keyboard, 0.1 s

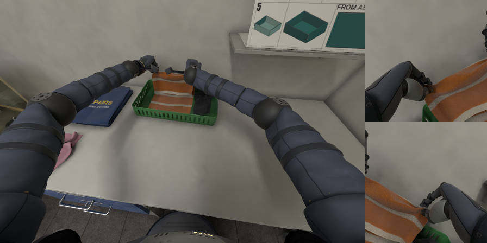R 34 372 685, -3 81 58, 15 -57 81, 2, tips 12 37 124, 22 52 126, 10 55 128, -13 48 122, -27 49 110. L -153 370 721, 22 81 54, -15 57 -81, 0, tips 17 -36 125, 22 -51 126, 2 -49 125, -12 -47 122, -28 -49 109. Base. Head 0 49. Camera 923, 0 75 66, 100 0 0

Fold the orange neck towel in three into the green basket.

R> x2
